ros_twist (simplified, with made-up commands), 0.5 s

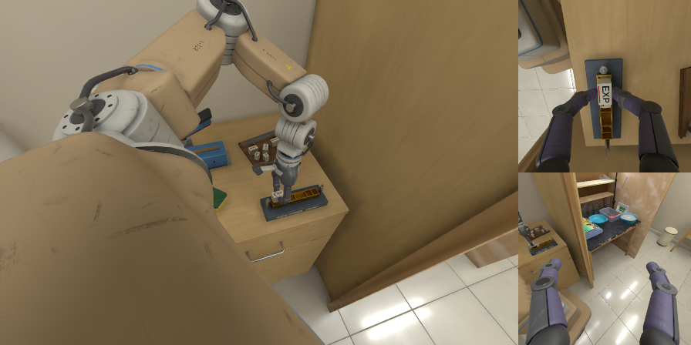R 220 -381 445, 76 48 -44, 53 -85 0, 126, tips 0 -74 146, 0 74 147. L 289 325 83, -8 2 -100, 27 96 -1, 14, tips 0 16 145, 0 -15 146. Base. Head 58 50. Camera 58 65 591, 34 55 -76, 85 -53 0

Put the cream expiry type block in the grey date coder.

right_twist: {linear: {x: 0.000, y: 0.000, z: 0.000}, angular: {x: 0.00, y: 0.00, z: 0.00}}
right_gripper: {position: 0.126}
right_thumb: {thumb_x: 0.000, thumb_y: 0.000, thumb_z: 0.000}
right_index: {index_x: 0.000, index_y: 0.000, index_z: 0.000}
left_twist: {linear: {x: 0.000, y: 0.000, z: -0.010}, angular: {x: 0.00, y: 0.00, z: 0.00}}
left_gripper: {position: 0.000}
left_thumb: {thumb_x: 0.000, thumb_y: 0.000, thumb_z: 0.000}
left_index: {index_x: 0.000, index_y: 0.000, index_z: 0.000}
cmd_vel: {linear: {x: 0.000, y: 0.000}, angular: {z: 0.000}}
head: {pan: 0.00, tilt: 0.00}
